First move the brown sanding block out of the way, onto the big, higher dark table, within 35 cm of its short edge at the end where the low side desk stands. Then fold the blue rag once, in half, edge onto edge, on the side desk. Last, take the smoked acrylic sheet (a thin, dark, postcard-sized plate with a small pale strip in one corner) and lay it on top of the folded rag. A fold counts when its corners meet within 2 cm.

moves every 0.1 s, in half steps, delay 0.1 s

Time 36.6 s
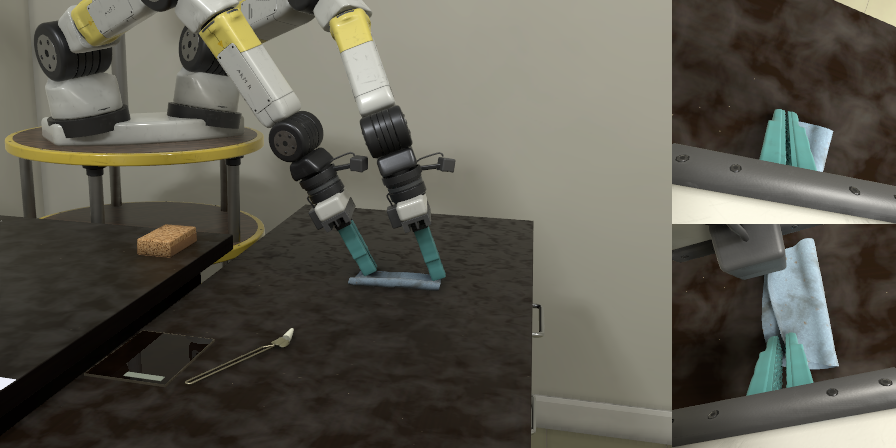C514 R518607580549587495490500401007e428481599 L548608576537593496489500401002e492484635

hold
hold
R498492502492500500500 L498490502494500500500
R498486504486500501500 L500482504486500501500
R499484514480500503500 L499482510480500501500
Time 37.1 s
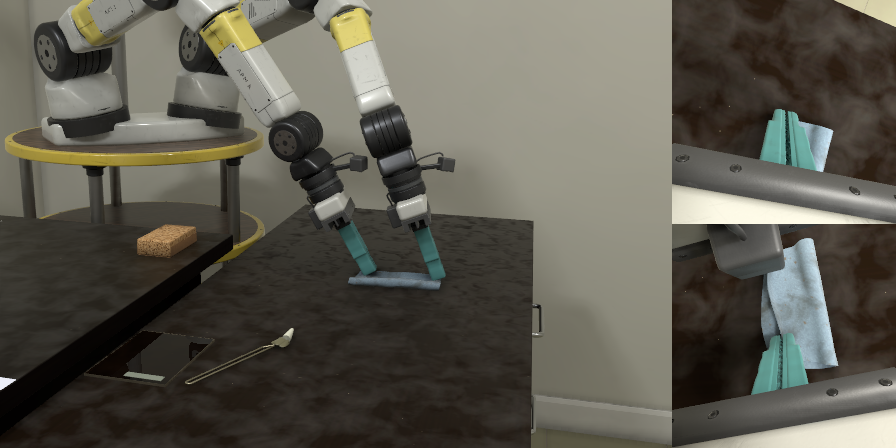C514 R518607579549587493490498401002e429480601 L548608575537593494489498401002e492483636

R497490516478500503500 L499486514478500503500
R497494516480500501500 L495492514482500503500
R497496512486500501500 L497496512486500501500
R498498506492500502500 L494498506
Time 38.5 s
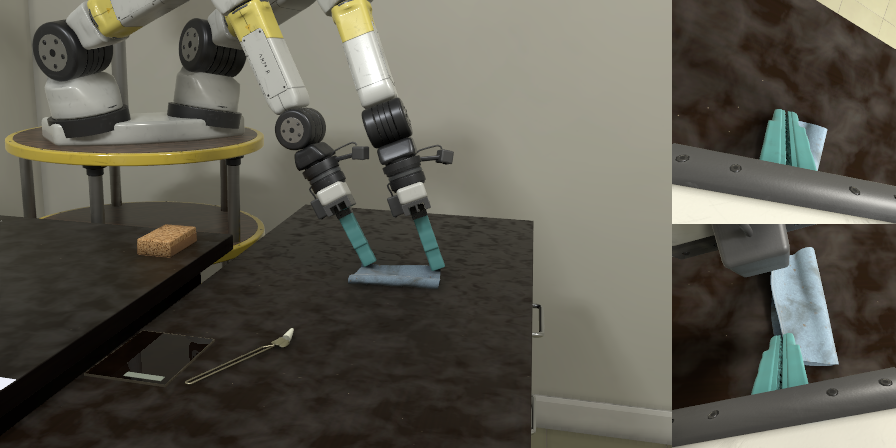C514 R518604583547585478490480402007e441473621 L548605579535591478490480402002e492474641

hold
R499498510 L499498510
R501498524 L501498526
R502498536 L502496538
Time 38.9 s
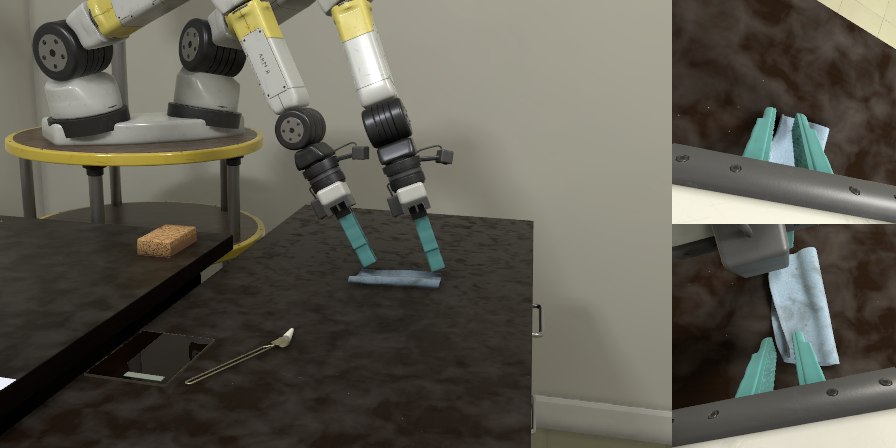C514 R518605584547585478490480402021e441473621 L548605579535591478490480403022e492474641

R502498540 L502496540
R502486540502500498500 L502486540502500500500
R502464536508500498500 L500466536506500498500
R500450532510500499500 L500450530510500499500
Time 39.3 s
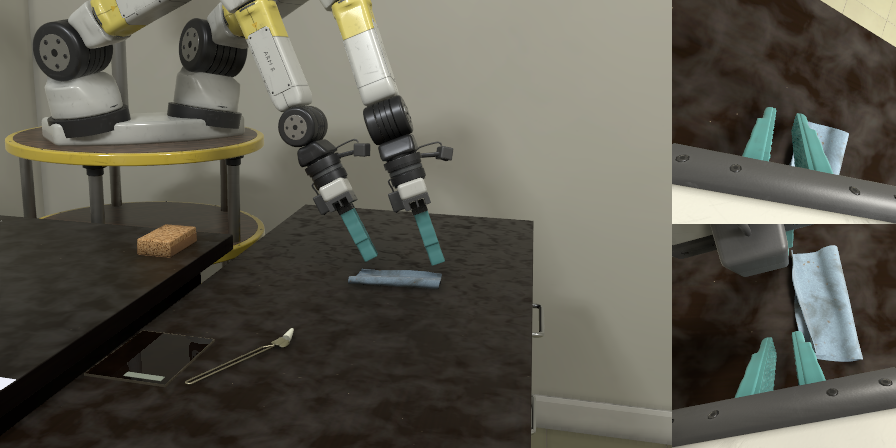C514 R519604592548585478490481402021e443471628 L549604588535591478490481402022e492470643

R499450522510500499500 L497452522512500499500
R499464514508500500500 L499464516
L498484506504500500500
hold
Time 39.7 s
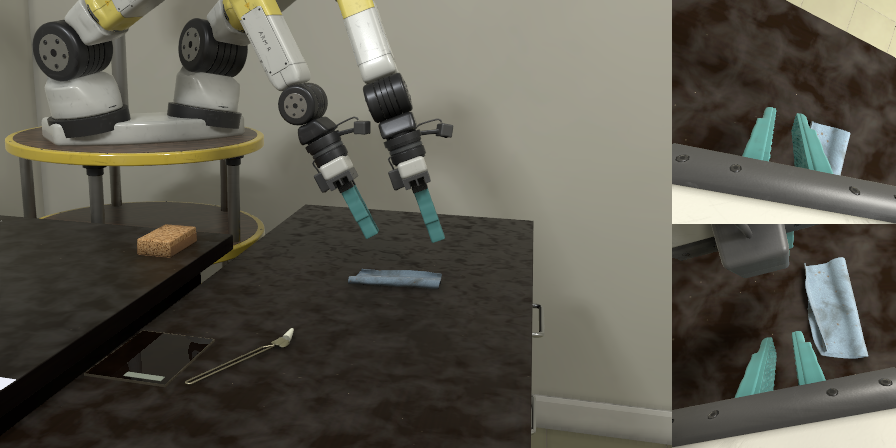C514 R519594597548586484490487401021e438464626 L549595593536592484489487401022e492463649

hold
L498496500
R491496489500506498540 L498496500500500500540
R478496469500514498540 L498498500500500500540
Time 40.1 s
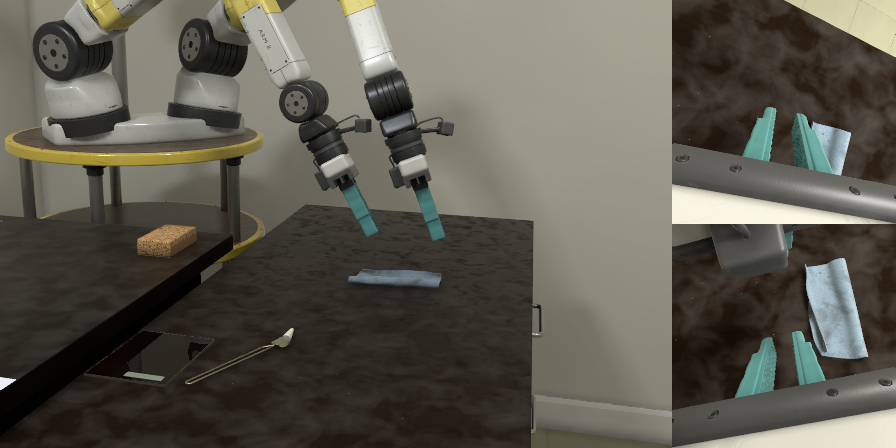C514 R519594597548586484490488401021e438464625 L549594593535592485489488401022e492463649

R463494446500522498540 L498498502500500498540
R452492425500530496540 L498498502500500498540
R446492417498536496540 L488496495498496500529
R445492413498538496529 L474496491498488504500
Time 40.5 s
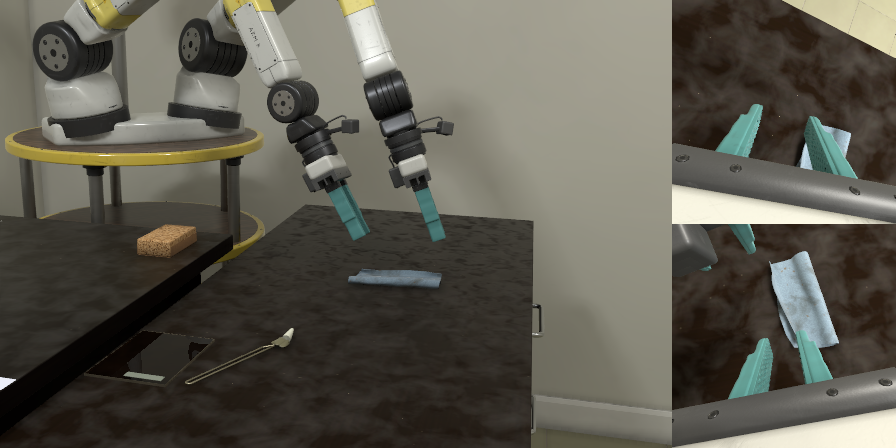C514 R513593586547585477474489404040e436462624 L549594593536592485489488401062e492463649

R445492415498536496500 L457494484498480506500
R443494413498536496500 L443494477498472508500
R443492415498536496500 L435492472498468508500
R443492415500536496500 L433492472499468510500
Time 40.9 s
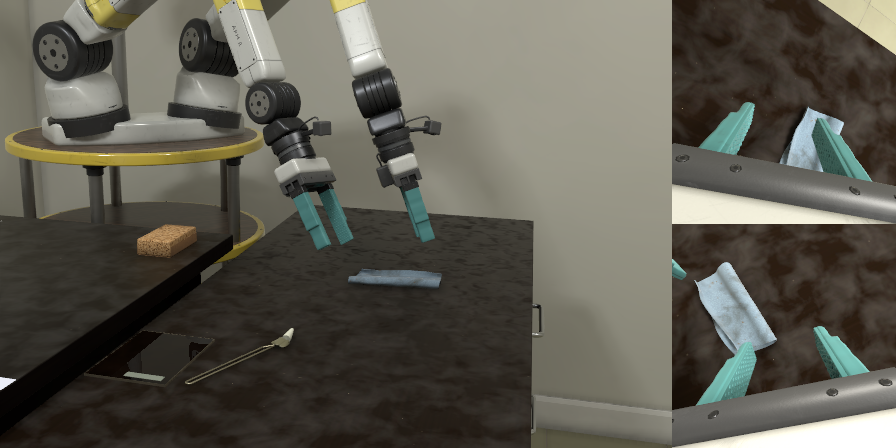C514 R501592567541584464448489415069e435461623 L541594589534593488504486401070e488462646

R443492415500538496500 L433492474499468510500
R443494415498538498500 L433494474497466510500
R444492417498536498500 L431494472498466508500
R443492415498536496500 L433492472498468508500
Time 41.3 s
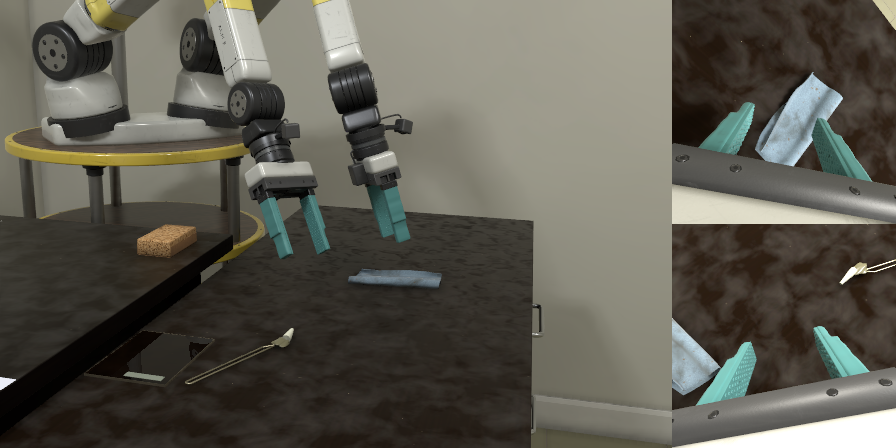C514 R489591548532583454427491433069e435463621 L527592583529596495530486406070e482462640

R441492415498536496500 L433492472497468510500
R442492417498536496500 L433494474497468510500
R444490417498536496500 L433494472497468510500
R442492417498536496500 L431492472497468510500
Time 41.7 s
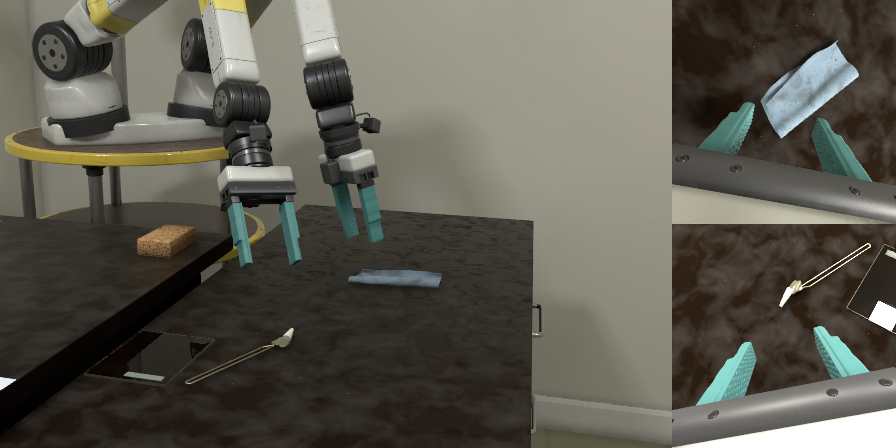C514 R477589529521582446411493455069e436467619 L513591577523597500553487416070e476462636

R440492417498536496500 L433492472497468510500
R440494419498538496500 L434492470497468510500
R440496417498536498500 L433494472497468510500
R441500415498534498500 L431494472498468508500
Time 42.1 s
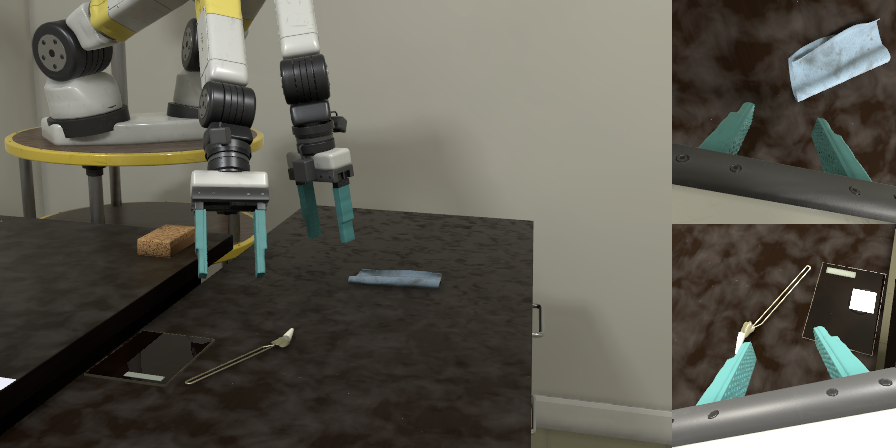C514 R464588511507581442402496482069e439476615 L498590570516599503573490432070e470463632

R441506415498530496500 L428500470498468508500
R440514417498526496500 L422506466497468510500
R442520421498522498500 L418516463497470510500
R446524423500520498500 L418524463498472508500
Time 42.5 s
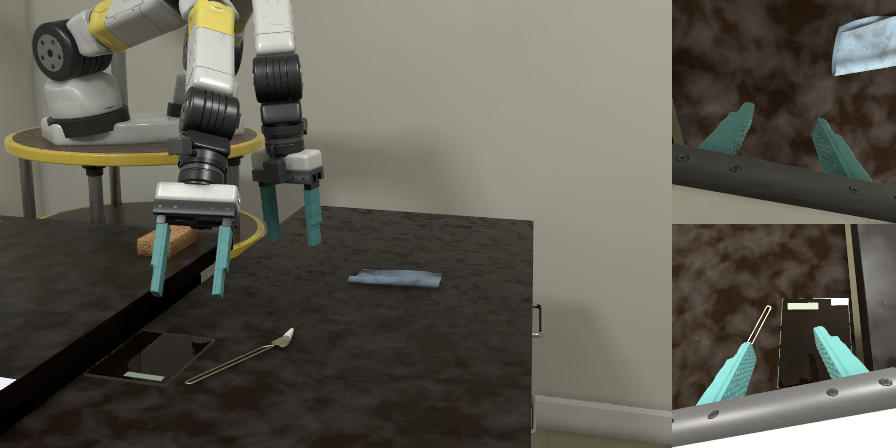C514 R451590492496581441400498505069e438489606 L483590563509600504588494452070e464465627

R448524423500518498500 L422532466498476506500
R446524423498518498500 L424536468498478506500e482544471
R454530433498516498500 L437540473498484506500
R467540452498512498500 L463546484498490504500
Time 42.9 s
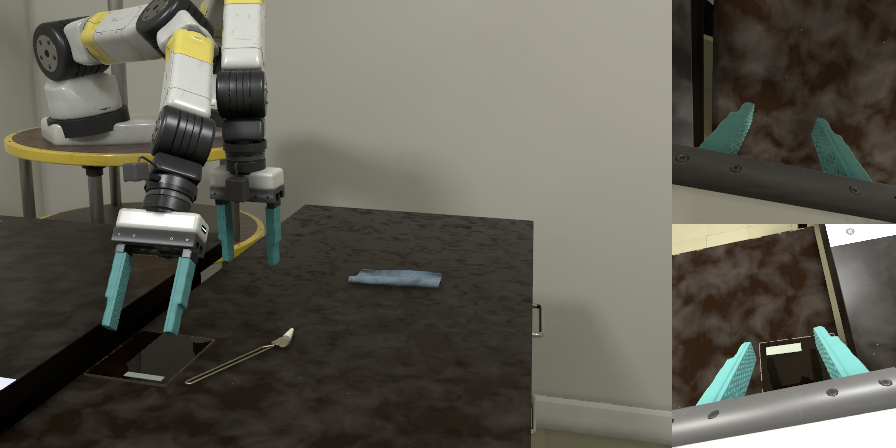C514 R440596474488581443402499520069e430505593 L465597555503600504595498470070e457472621

R479544473 L480546493
R492540492498502500500 L494538498
R498532502 L500528502
R500522504 L502520504
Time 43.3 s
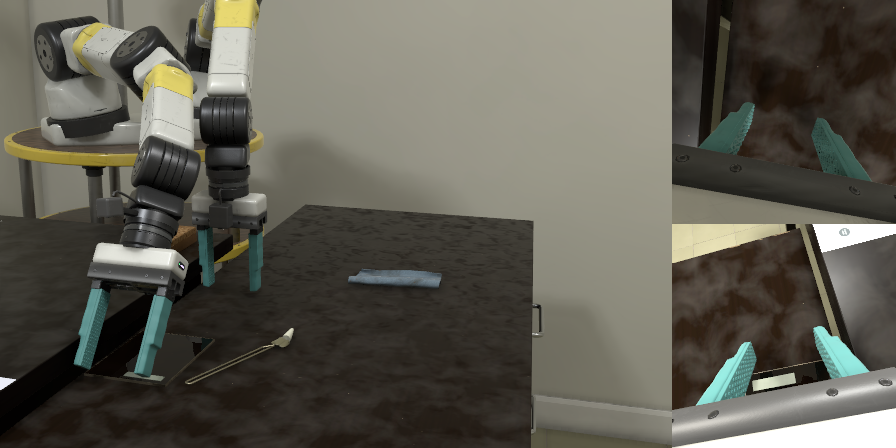C514 R435605467485581443403500526069e422520586 L460607552501600503597500474070e456480617

R498510502 L500512502
R500502504
R498502504
hold
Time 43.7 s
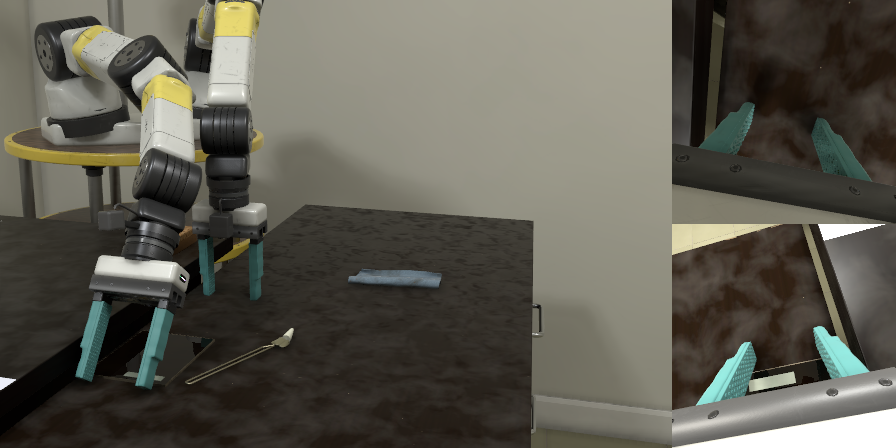C514 R435608467485581443403500526069e421523585 L460610552501600503597500474070e456482616

hold
L500500502
Le516510501
Le526514503
R499502510502500500500
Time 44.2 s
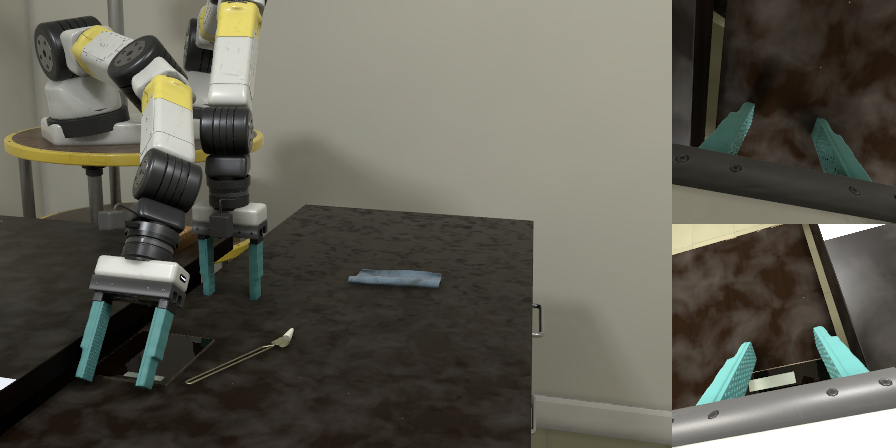C514 R435608467485581443403500526069e421523585 L460610552501600503597500474070e457482616

R505502522504500498500
R510502537506500498500
R514502543508500498500
R515502551514500497500
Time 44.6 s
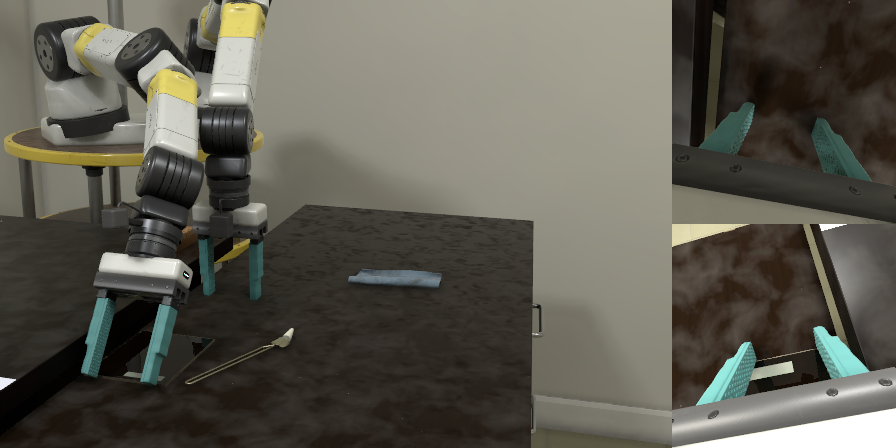C514 R436608471486582445403500525069e424519587 L460610552501600503597500474070e459483617

R517502561520500495500
R520502571526500493500
R524502575531500492500e502476502
R524502577532500492500
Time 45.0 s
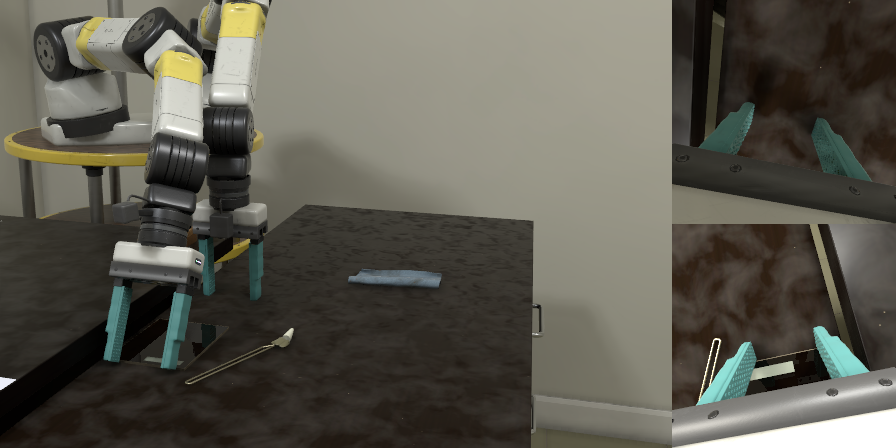C514 R440609483489590458403500526069e427511589 L460610552501600503597500474070e459483617

R524504577532500492500
R524504577532500492500
R522504577531500492500 L502498502
R520504575529500492500
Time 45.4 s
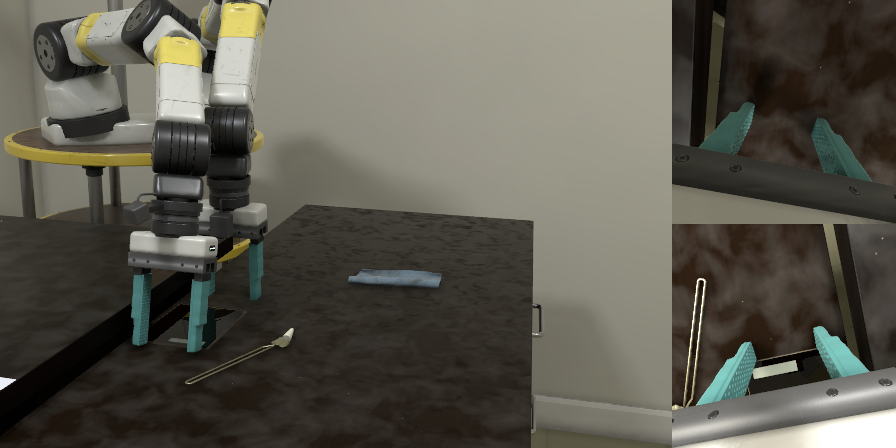C514 R446609499495598480403500525069e426505590 L460610552501600503597500474070e459483617

R518502569526500493500
R515502557520500495500
R510502541
R508502531
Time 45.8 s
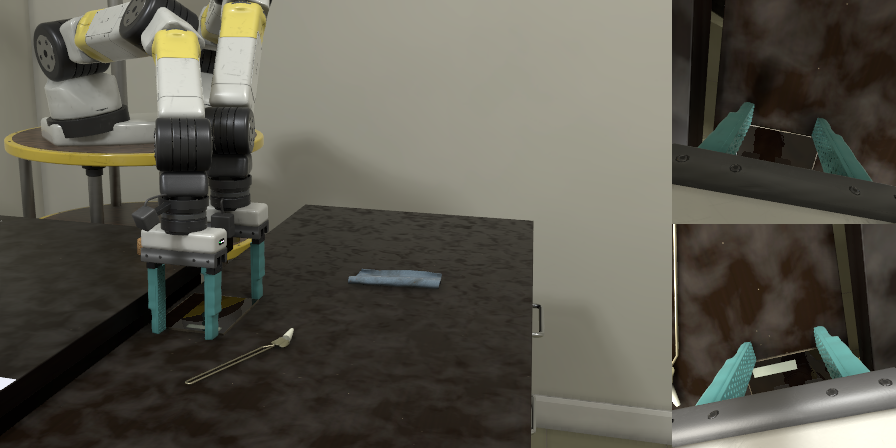C514 R448610511499600496403500525070e425502590 L461610553501600504597500475071e459482617

hold
hold
hold
R511484519504502498500 L500480492
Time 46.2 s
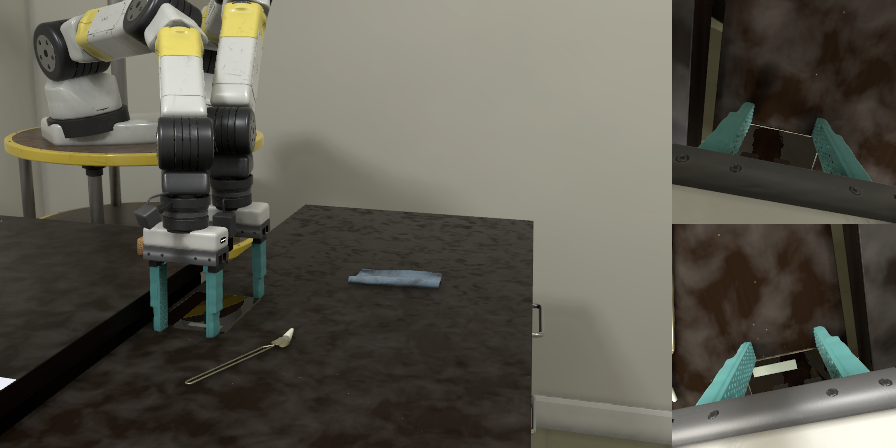C514 R449610512499600495403500525070e427500591 L461610554501600505597500475071e459482617

R519464523504506498500 L512462495494506502500
R534454534504516498500 L542450502494518502500
R547460549504526498500 L570452510494528502500
R555472555504534498500 L581466513496534502500
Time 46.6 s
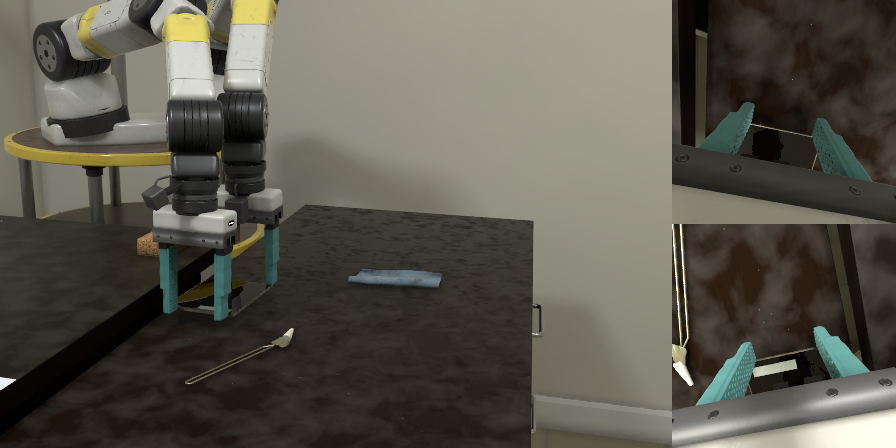C514 R453603516498600496406500533070e429496594 L469603557502600505594500467071e463478620

R553486555504536498500 L582482511496536502500
R551494555502536498500 L576492506496536504500
R549496555502536498500 L574494504496538504500
R551498555502538496500 L570496504496538502500
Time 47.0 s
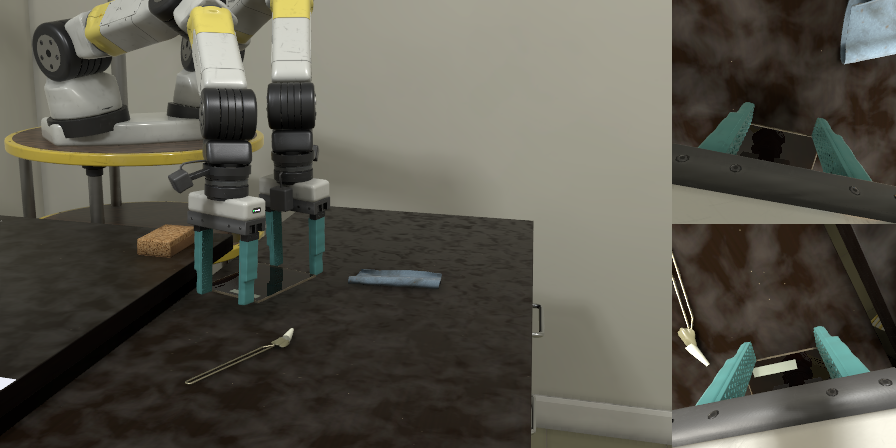C514 R462601526497600497418499557070e435493601 L488600561503600504582500443071e475477626

R551498555502538496500e532510538 L568498504496538502500
R553498557500536496500 L566498502496538504500
R557498557500536498500 L566498504496536504500
R557496557500538496500 L562498501496536502500
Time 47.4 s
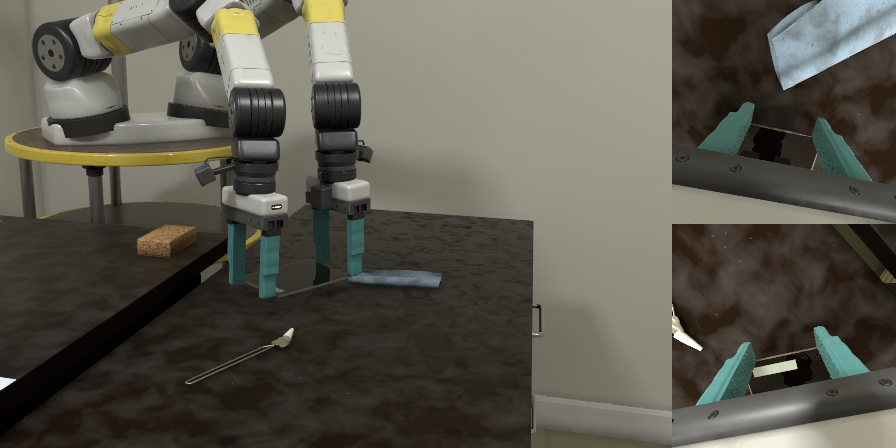C514 R471601536496600497437500578070e442493610 L505600563503600503563500422071e485481631

R557496555500538496500 L560498501498538502500
R559496555500536496500 L558498501498538502500
R563496556500536496500 L558500501498538502500
R565496558500538496500 L556500501498538504500
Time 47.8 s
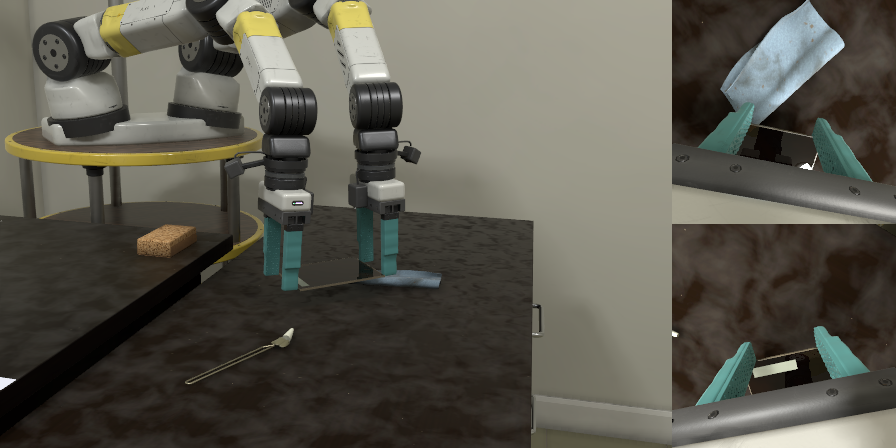C514 R481601548496600499460499592070e448494619 L522600564504600502540500408071e493487635

R565494556500538496500 L554500501498538504500
R567494556498538496500 L552500503500538502500
R567494554498538496500 L550500503500538502500
R569494554498538496500 L546502503500538504500
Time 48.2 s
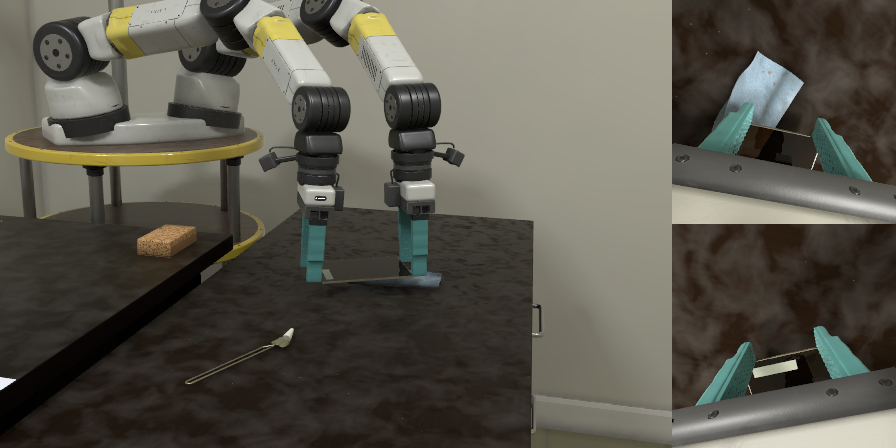C514 R493602560495600500487499599070e452496627 L537600565505600501513500401071e499495638

R567496552498536496500e515532527 L544504504500536504500
R562502545498530494500 L536510510500532502500
R550512539498524494500 L523518511500524502500
R533518526 L507526514502514502500
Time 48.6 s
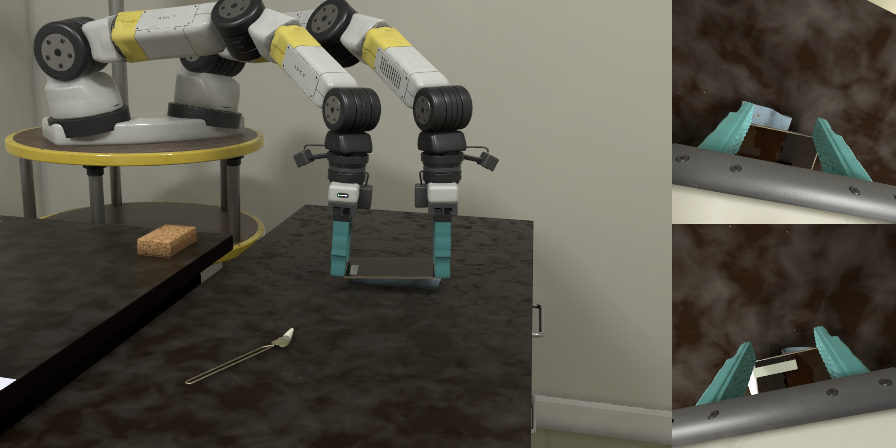C514 R505603572495600501511499599070e456501634 L548602566504600499489499401071e501504638

R519522513496506496500 L495530516
R512520503 L487526511
R508514498 L486520507
R508504496 L486512503
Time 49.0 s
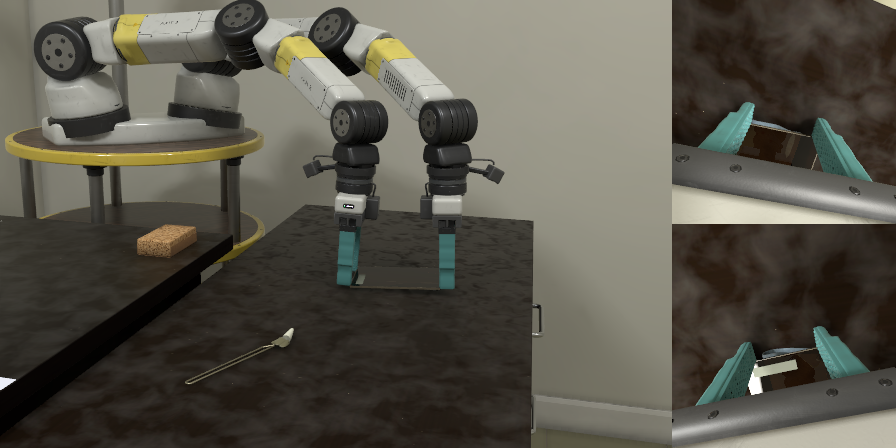C514 R507609575495600501515499599070e457506636 L550607568505600499485500401071e502509639

L486504503
hold
hold
R498496496498502496540 L496500502500502504540
R488494497 L504498500
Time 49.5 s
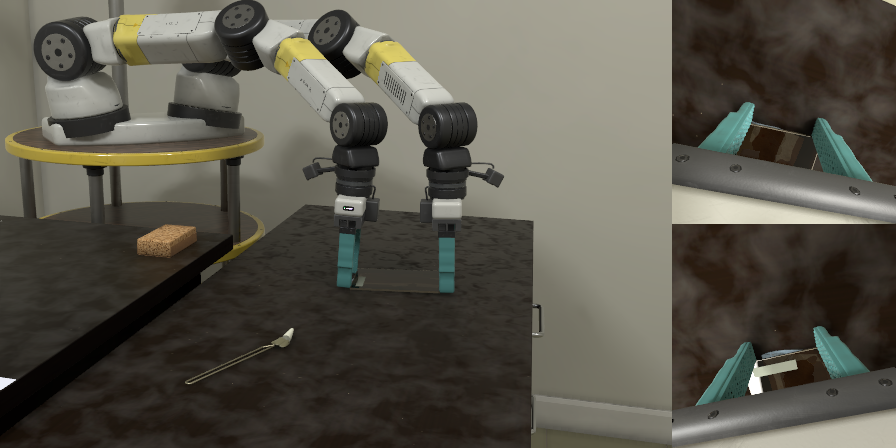C514 R507609575495600501515499599070e457506636 L550608568505600499485500401071e502510639

R484482499 L510482501
R484462501498500498500 L508462500
R484442505 L502442508
R483430513 L493430516
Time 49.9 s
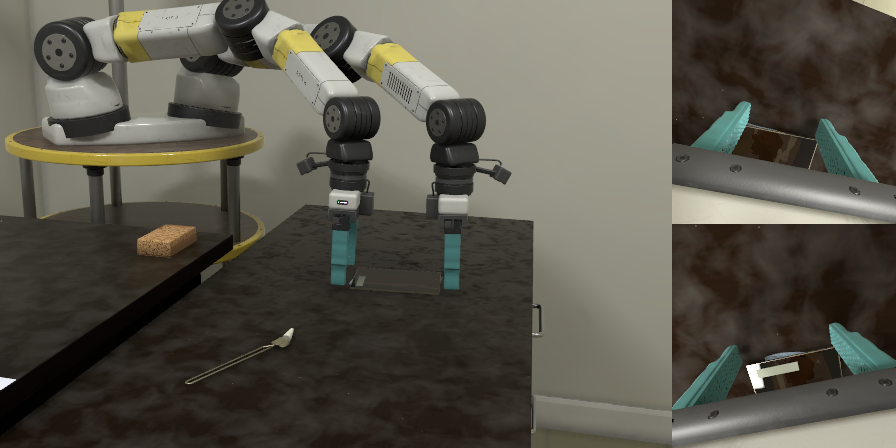C514 R505606575497600501515499599110e457500638 L552605567503600499485499401089e502512638

R481424523e496448534 L489422523
R478424527 L484422527e512432531
R483438523 L487436525e509448527
R485456515 L489454517e503468516
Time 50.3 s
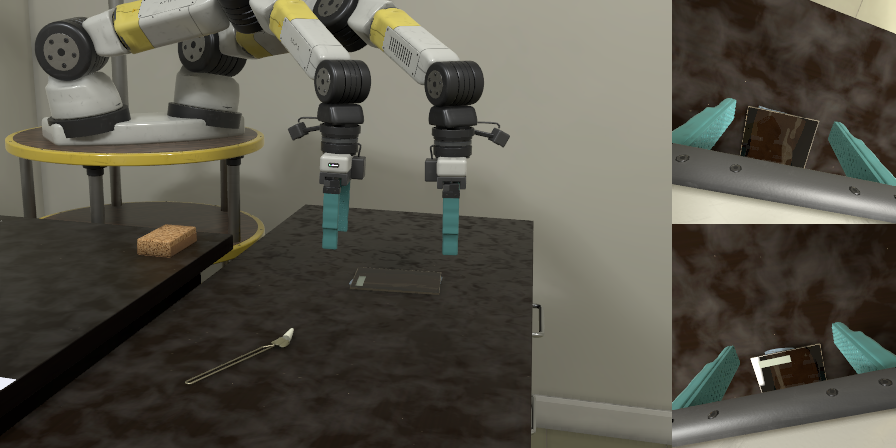C514 R502590580497600501515500599110e456487646 L551590571503600499484499401110e505495645

R490476507 L491476510e500490504
Le500506496
hold
hold
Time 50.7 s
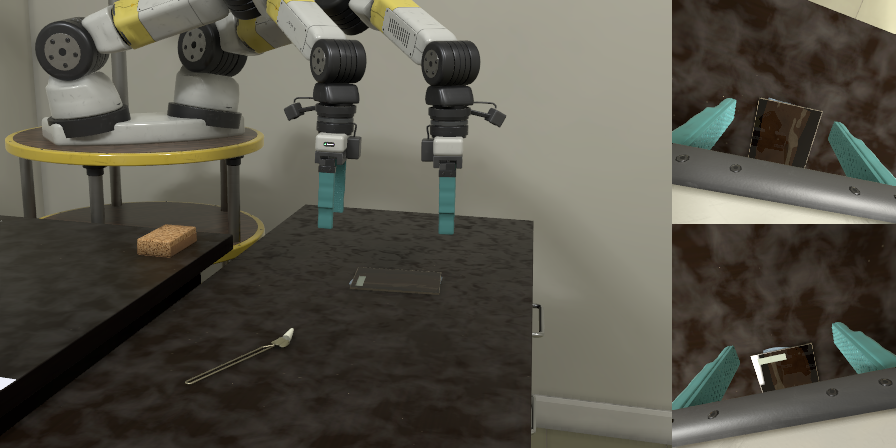C514 R500584582497600501515500599110e455482649 L550584574503600499484499401110e505489648

hold
hold
hold
hold
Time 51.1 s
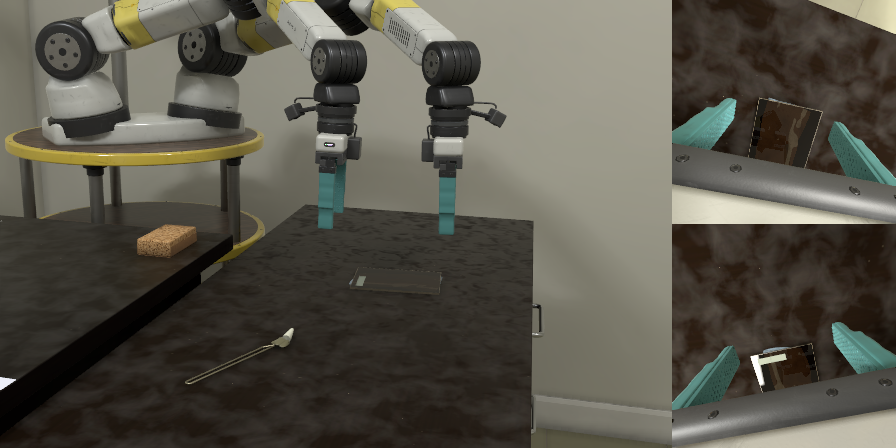C514 R500584582497600501515500599110e455482649 L550584574503600499484499401110e505489648

hold
hold
hold
hold
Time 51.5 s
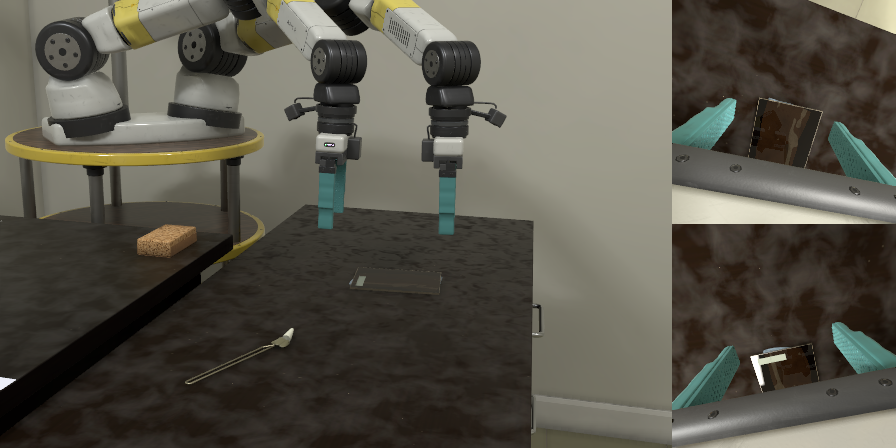C514 R500584582497600501515500599110e455482649 L550584574503600499484499401110e505489648

done
